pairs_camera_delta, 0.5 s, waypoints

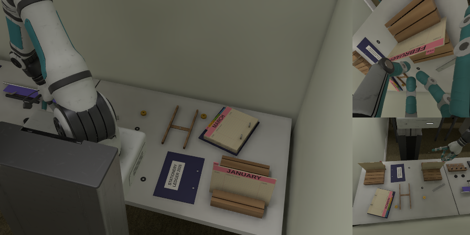R -373 -21 1340, 42 70 58, 21 -70 69, 17, tips 0 -16 146, 109 -35 133, 10 13 147, -10 13 147, -112 -37 129. Base. Camera 1135, 2 -72 -69

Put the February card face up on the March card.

position x=-11 y=+24 z=+20 rotation rx=+0.2 ry=+0.0 rz=+0.7 grip=+1 index index_x=+3 index_y=-1 index_z=-3 middle middle_x=+0 middle_y=+0 middle_z=+0 ring ring_x=+0 ring_y=+0 ring_z=+0 little little_x=+0 little_y=+0 little_z=+0 | base forward=+0 left=+0 turn_left=+0.0
